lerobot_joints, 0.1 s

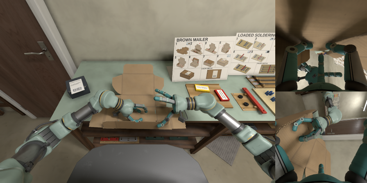R joints 25 45 -38 104 -73 59 128, 431 -81 984, 7 98 -17, 63 8 77, 142, tips 0 -110 127, 94 54 130, -95 55 129. L joints 37 27 -53 103 -131 73 67, 449 -20 871, 7 -72 -69, 83 43 -36, 42, tips 0 22 143, 23 -21 145, -28 -16 146. Torso joints 427. Base. Head 0 49. Camera 100 0 1460, 66 0 -75, 0 -100 0
{"right_j1.pos": 25.0, "right_j2.pos": 45.1, "right_j3.pos": -38.2, "right_j4.pos": 104.4, "right_j5.pos": -72.7, "right_j6.pos": 59.4, "right_j7.pos": 127.6, "right_grip.pos": 100, "right_thumb_x.pos": 0.0, "right_thumb_y.pos": -109.8, "right_thumb_z.pos": 126.6, "right_index_x.pos": 93.6, "right_index_y.pos": 54.2, "right_index_z.pos": 130.0, "right_middle_x.pos": -95.5, "right_middle_y.pos": 55.2, "right_middle_z.pos": 128.5, "left_j1.pos": 36.7, "left_j2.pos": 27.4, "left_j3.pos": -53.4, "left_j4.pos": 103.3, "left_j5.pos": -131.0, "left_j6.pos": 73.5, "left_j7.pos": 66.7, "left_grip.pos": 29, "left_thumb_x.pos": 0.0, "left_thumb_y.pos": 22.4, "left_thumb_z.pos": 142.6, "left_index_x.pos": 23.3, "left_index_y.pos": -21.4, "left_index_z.pos": 145.3, "left_middle_x.pos": -27.9, "left_middle_y.pos": -16.3, "left_middle_z.pos": 145.8, "t1.pos": 427.4, "forward.pos": 0.0, "left.pos": 0.0, "turn_left.pos": 0.0, "pan.pos": 0.1, "tilt.pos": 48.6}

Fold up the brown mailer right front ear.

{"right_j1.pos": 23.2, "right_j2.pos": 46.2, "right_j3.pos": -37.0, "right_j4.pos": 106.0, "right_j5.pos": -71.9, "right_j6.pos": 58.4, "right_j7.pos": 127.0, "right_grip.pos": 100, "right_thumb_x.pos": 0.0, "right_thumb_y.pos": -108.7, "right_thumb_z.pos": 127.7, "right_index_x.pos": 94.9, "right_index_y.pos": 55.0, "right_index_z.pos": 128.5, "right_middle_x.pos": -95.3, "right_middle_y.pos": 54.6, "right_middle_z.pos": 128.6, "left_j1.pos": 35.9, "left_j2.pos": 26.9, "left_j3.pos": -53.9, "left_j4.pos": 101.7, "left_j5.pos": -130.6, "left_j6.pos": 73.3, "left_j7.pos": 66.0, "left_grip.pos": 34, "left_thumb_x.pos": 0.0, "left_thumb_y.pos": 30.4, "left_thumb_z.pos": 146.3, "left_index_x.pos": 27.8, "left_index_y.pos": -16.6, "left_index_z.pos": 146.5, "left_middle_x.pos": -27.7, "left_middle_y.pos": -16.3, "left_middle_z.pos": 145.7, "t1.pos": 426.9, "forward.pos": 0.1, "left.pos": -0.2, "turn_left.pos": 0.0, "pan.pos": 0.1, "tilt.pos": 48.6}
